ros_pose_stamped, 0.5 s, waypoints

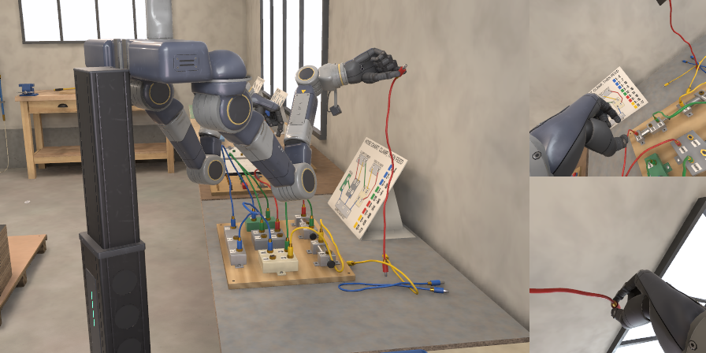R 582 -228 1412, 17 -99 -3, 90 14 42, 1, tips 10 35 124, 16 57 126, 7 45 62, -10 43 56, -22 42 51. L 479 212 1202, 13 -6 -99, -90 42 -14, 14, tips 15 -27 124, 15 -68 126, 7 -44 74, -10 -41 65, -21 -39 59. Base. Camera -505 -1318 1524, 51 82 -25, 85 -53 -1
right_pose: {position: {x: 0.5817, y: -0.2279, z: 1.4124}, orientation: {x: 0.571, y: 0.436, z: -0.324, w: 0.615}}
right_gripper: {position: 0.0007}
right_thumb: {thumb_x: 0.0103, thumb_y: 0.0355, thumb_z: 0.1239}
right_index: {index_x: 0.0160, index_y: 0.0574, index_z: 0.1258}
right_middle: {middle_x: 0.0068, middle_y: 0.0449, middle_z: 0.0624}
right_ring: {ring_x: -0.0097, ring_y: 0.0430, ring_z: 0.0558}
right_little: {little_x: -0.0219, little_y: 0.0416, little_z: 0.0511}
left_pose: {position: {x: 0.4791, y: 0.2125, z: 1.2024}, orientation: {x: -0.537, y: 0.841, z: -0.060, w: 0.040}}
left_gripper: {position: 0.0138}
left_thumb: {thumb_x: 0.0152, thumb_y: -0.0270, thumb_z: 0.1244}
left_index: {index_x: 0.0150, index_y: -0.0679, index_z: 0.1256}
left_middle: {middle_x: 0.0067, middle_y: -0.0437, middle_z: 0.0743}
left_ring: {ring_x: -0.0098, ring_y: -0.0406, ring_z: 0.0655}
left_little: {little_x: -0.0212, little_y: -0.0391, little_z: 0.0594}
base: {forward: 0.0000, left: 0.0000, turn_left: 0.000}

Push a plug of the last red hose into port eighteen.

right_pose: {position: {x: 0.5850, y: -0.2234, z: 1.4573}, orientation: {x: 0.555, y: 0.437, z: -0.317, w: 0.633}}
right_gripper: {position: 0.0000}
right_thumb: {thumb_x: 0.0229, thumb_y: 0.0703, thumb_z: 0.1073}
right_index: {index_x: 0.0233, index_y: 0.0243, index_z: 0.1079}
right_ring: {ring_x: -0.0098, ring_y: 0.0432, ring_z: 0.0557}
right_little: {little_x: -0.0213, little_y: 0.0408, little_z: 0.0517}
left_pose: {position: {x: 0.4789, y: 0.2125, z: 1.2025}, orientation: {x: -0.537, y: 0.841, z: -0.060, w: 0.040}}
left_gripper: {position: 0.0142}
left_thumb: {thumb_x: 0.0151, thumb_y: -0.0271, thumb_z: 0.1244}
left_index: {index_x: 0.0148, index_y: -0.0681, index_z: 0.1256}
left_ring: {ring_x: -0.0098, ring_y: -0.0407, ring_z: 0.0651}
left_little: {little_x: -0.0210, little_y: -0.0394, little_z: 0.0593}
base: {forward: 0.0001, left: 0.0000, turn_left: 0.000}
